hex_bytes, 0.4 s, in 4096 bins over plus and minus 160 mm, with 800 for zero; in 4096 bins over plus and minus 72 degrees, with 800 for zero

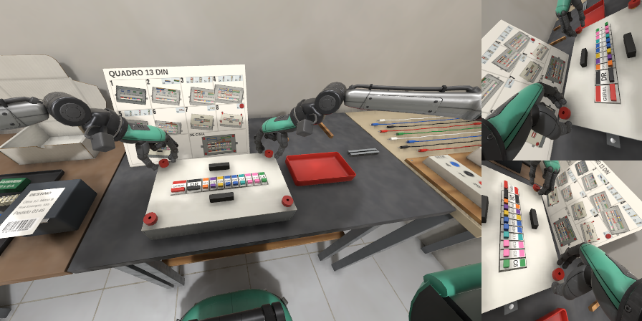R 97 343 372, 0 100 0, -85 0 53, 37, tips 15 21 125, 24 73 125, 6 73 125, -10 40 66, -21 39 59. L -220 344 323, -1 100 -1, -73 -1 -69, 36, tips 15 -21 125, 24 -73 125, 7 -73 125, -10 -40 66, -22 -39 59. Base. Head -9 38. Camera 424, 2 72 69, 100 -2 0

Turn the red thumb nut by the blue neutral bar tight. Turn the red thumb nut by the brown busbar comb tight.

8027F580680E8054059D980080080080080080080080080080080080080080080080D7FE8078028094439E6800800800800800800800800800800800800800800800800800800800800
